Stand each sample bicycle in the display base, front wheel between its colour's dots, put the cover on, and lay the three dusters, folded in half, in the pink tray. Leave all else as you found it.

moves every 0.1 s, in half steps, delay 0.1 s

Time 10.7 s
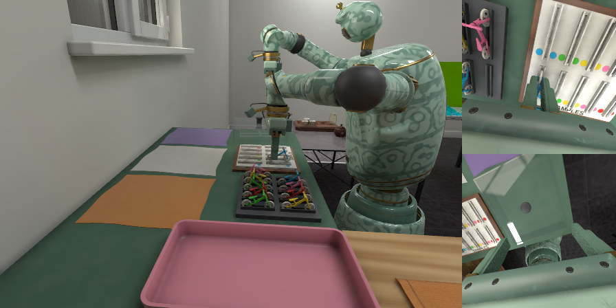C520 R541539538500600499518501598110e578487601 L533577447497600492509508599008e563515386

L503506501503500501500
L501506502
L500506500500500500500
L500504500
hold
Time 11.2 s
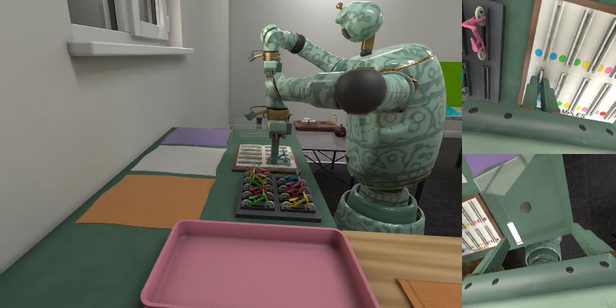C520 R541539538500600499518501598110e578487601 L533579447497600493509507599008e563516386

hold
L502498499500500500511
hold
hold
hold
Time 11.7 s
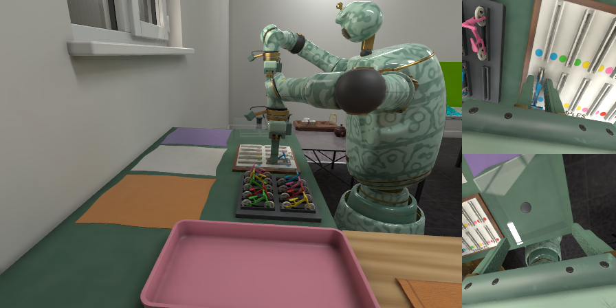C520 R541539538500600499518501598110e578487601 L533579447497600493509507599019e563516386

hold
hold
hold
L503490501
L503478501
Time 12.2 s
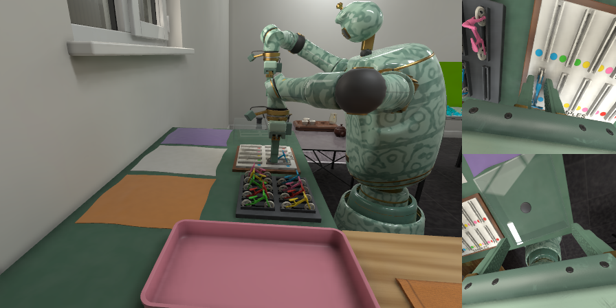C520 R541539538500600499518501598110e578487601 L533578447497600493509507599019e563516386

L500466500
L500460500
L500456500
L501454497
L504462480
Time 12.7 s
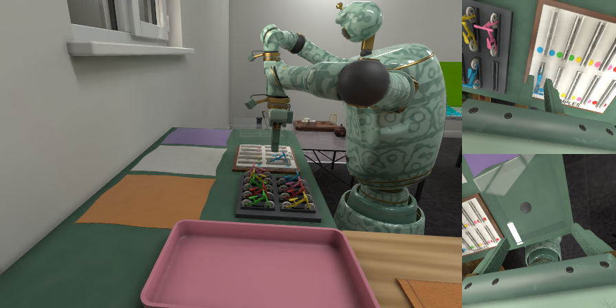C520 R541539538500600499518501598110e578487601 L533567447497600493509507599019e565511386

L504472463502500499500
L507484444504500498500
L506494433504500498500
L506500429504500500500
L507500426504500500500
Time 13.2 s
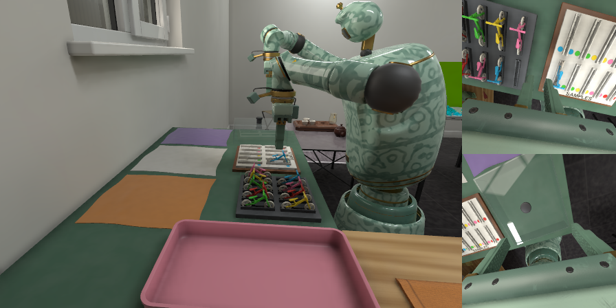C520 R541539538500600499518501598110e578487601 L535564432498600496509504599019e578515376

L507500426504500498500
L505500431504502498500
L505502440
L505504449502500499500
L503512465
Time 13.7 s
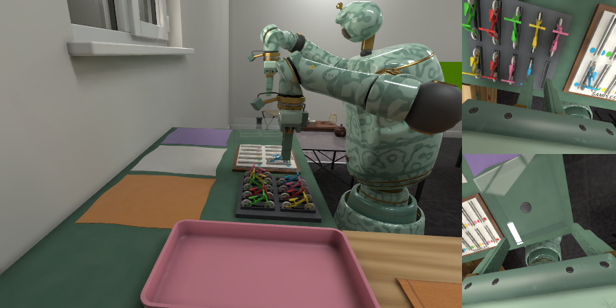C520 R541539538500600499518501598110e578487601 L537564414499600499510501600019e592522370

L501522479
L500524491
L501520497
L503512501
hold
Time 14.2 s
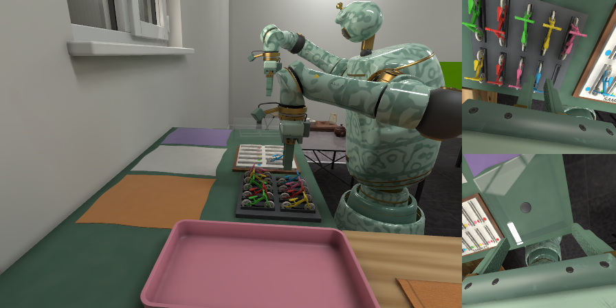C520 R541539538500600499518501598110e578487601 L537570411499600499510501600019e594524369

hold
L500498500
L500500500
L500506500
L502516499
L502524499
L502528499
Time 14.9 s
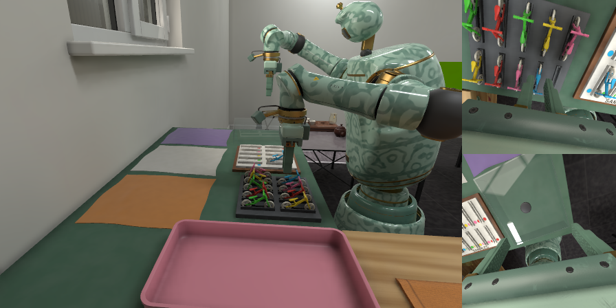C520 R541539538500600499518501598110e578487601 L537572411499600499510501600019e595524369

L502528499
L500528500501498502500
L500524500
L502518499
L500510500
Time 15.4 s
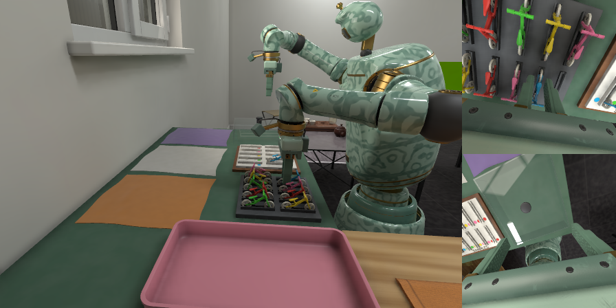C520 R541539538500600499518501598110e578487601 L537580411499600499509501600019e595525369

L501502502
hold
hold
L502498499500500500497
hold
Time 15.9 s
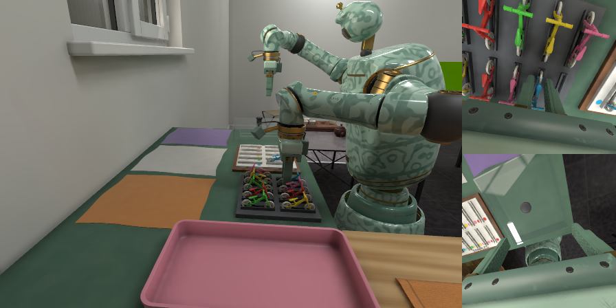C520 R541539538500600499518501598110e578487601 L537580411498600499509501600019e595525369

hold
L500500500500500500497
hold
L500500500500500500497
hold
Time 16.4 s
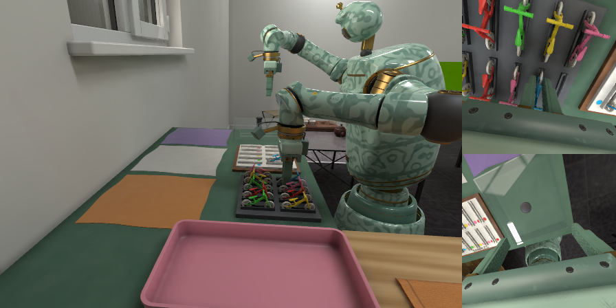C520 R541539538500600499518501598110e578487601 L537581411499600499509501600010e595525369

L503498501500500500497
hold
hold
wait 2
L500490500
L500482500
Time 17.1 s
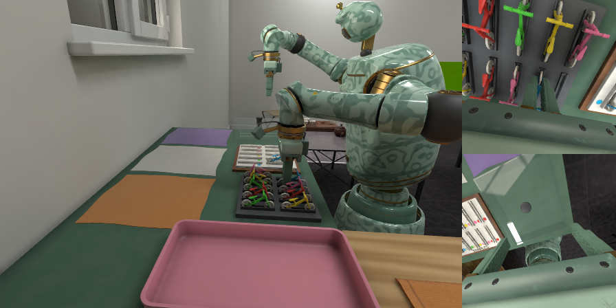C520 R541539538500600499518501598110e578487601 L537580411499600499509501600008e595525369

L502474499
L502470499
L500462500
L501456502
L500452504
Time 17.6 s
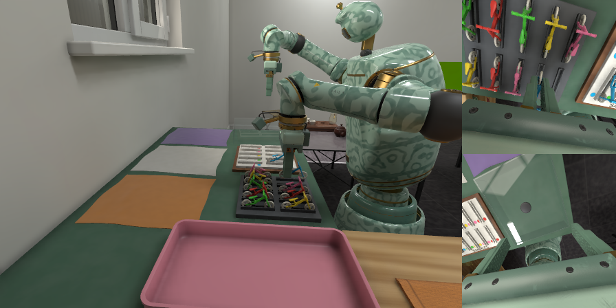C520 R541539538500600499518501598110e578487601 L537572411498600500509501600008e595524369

L494452510
L482468526
L470486545497500499500
Re500502500 L465496557e439470525
L464498559498500501500e439468529
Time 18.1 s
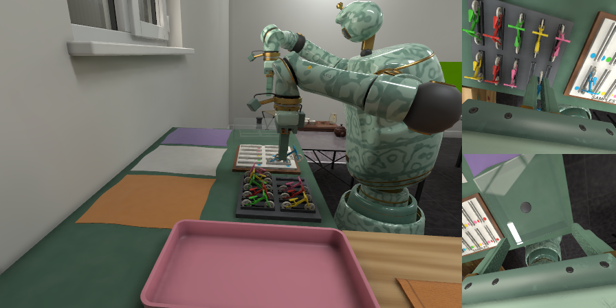C520 R541539538500600500518501598110e578487601 L532564418499600499509501600008e584519373

L463498557
L463500557498500501500
L463498557498500501500
L463498557
L461498558499500503500
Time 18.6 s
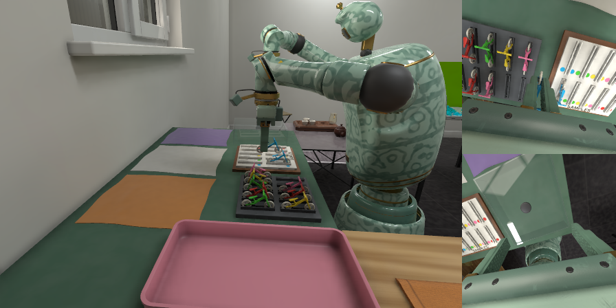C520 R541539538500600499518501598110e578487601 L521564434499600497509503600008e567512383

L463498557
L466502554498500501500
L470506545
L481518529
L492530515
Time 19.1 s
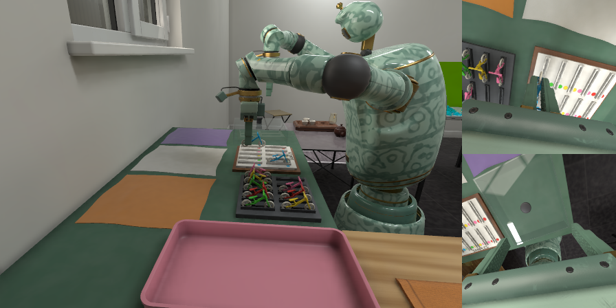C520 R541539539500600499518501598110e578487601 L512566448499600496509504600008e556510394

L498536505
L500536500
L502530499
L502522499
L502512499
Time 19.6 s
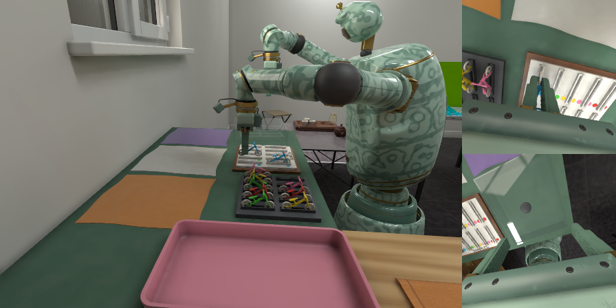C520 R541539538500600499518501598110e578488601 L511575449499600496509504600008e555514394

hold
hold
hold
L503502501
L503506501499502503500
L502506499
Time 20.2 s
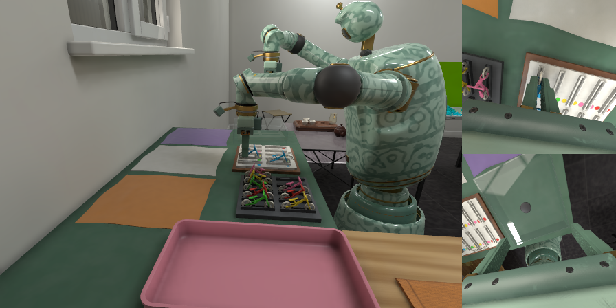C520 R541539538500600499518501598110e578488601 L511576449498600496509504600008e555515394

L500506500
L500508500
L502508499
L502506499
L503506501
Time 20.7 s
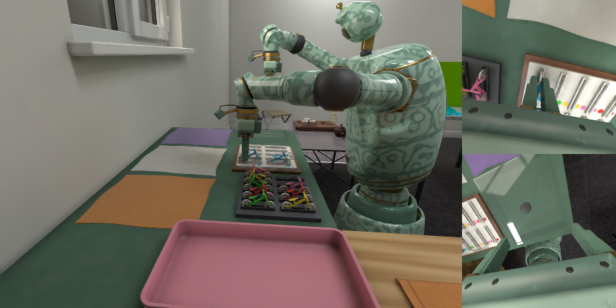C520 R541539538500600499518501598110e578488601 L511579449497600496510504599008e555516394

L501504502
hold
hold
hold
hold
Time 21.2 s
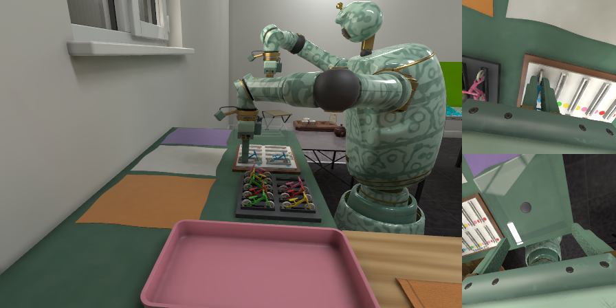C520 R541539538500600499518501598110e578488601 L511579449497600496510504599008e555517394

hold
hold
hold
hold
hold
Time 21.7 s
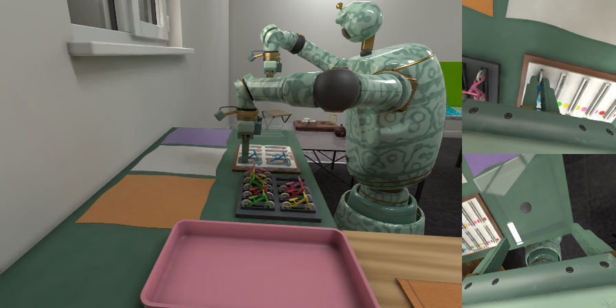C520 R541539538500600499518501598110e578488601 L511579449497600496510504599008e555516394

L502498499500500500511
hold
hold
hold
hold
hold
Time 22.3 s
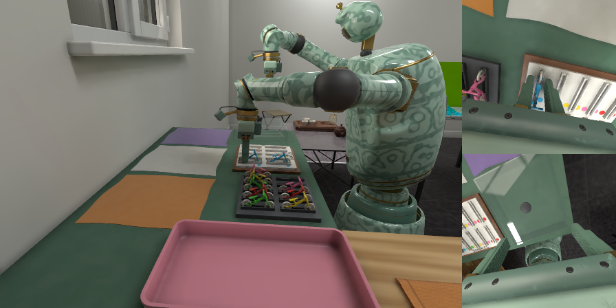C520 R541539538500600499518501598110e578488601 L511579449497600496510504599019e555516394

hold
L500490500
L500478500
L502466499
L502458499
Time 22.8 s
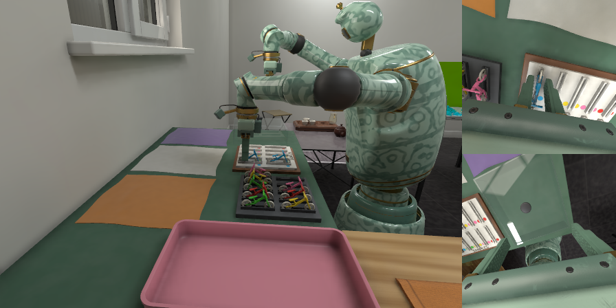C520 R541539538500600499518501598110e578488601 L511576449497600496510504599019e555515394

L503454501
L504454498
L509462482
L519472465
L527486450502500499500
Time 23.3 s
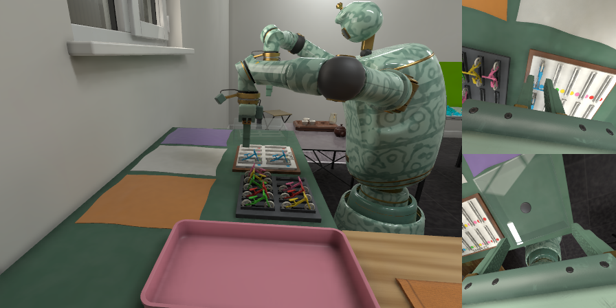C520 R541539539500600499518501598110e578488601 L512565447497600496510504599019e559510391

L533496438
L535500433502500499500
L535500433501500497500
L535498435501500497500
L535498435502500499500
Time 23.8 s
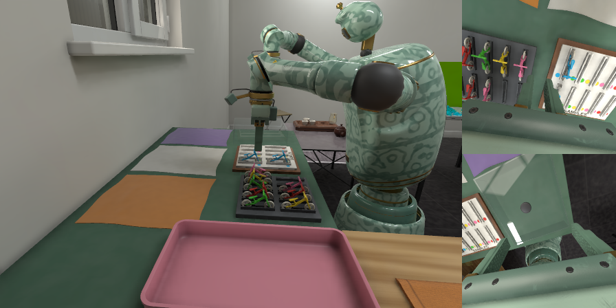C520 R541539538500600499518501598110e578488601 L521564430498600497510503599019e573515379

L535500433
L535500433502500499500
L533500434
L534500435
L531500443501500497500
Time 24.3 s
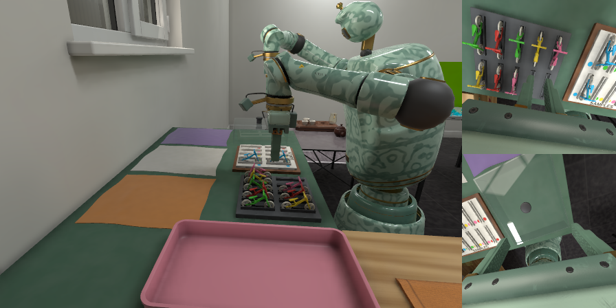C520 R541539538500600499518501598110e578488601 L531564411498600499510501600019e591522370

L525502450
L519512465500500500500
L512520479
L506522490
L501520497
